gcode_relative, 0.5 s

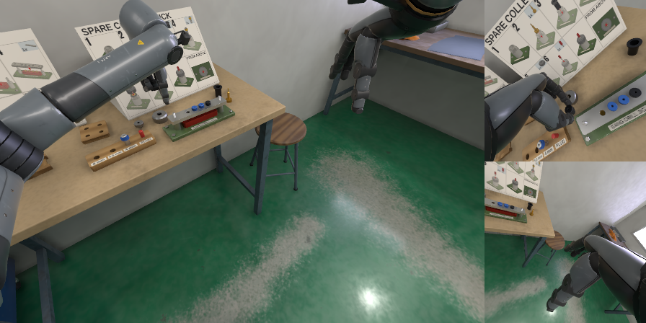R 498 -160 270, 0 0 -100, 100 0 0, 96, tips 17 -13 122, 29 106 123, 6 107 125, -18 107 121. L 700 286 118, -12 -11 -99, -74 -66 16, 6, tips 16 -29 123, 25 -59 125, 6 -44 68, -13 -42 60. Base. Camera 130 5 453, 69 5 -73, 7 -100 0

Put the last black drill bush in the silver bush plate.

T2 G91 G1 X14.0 Y-47.5 Z-24.7 A-1.5 B1.4 C0.0 S0.0
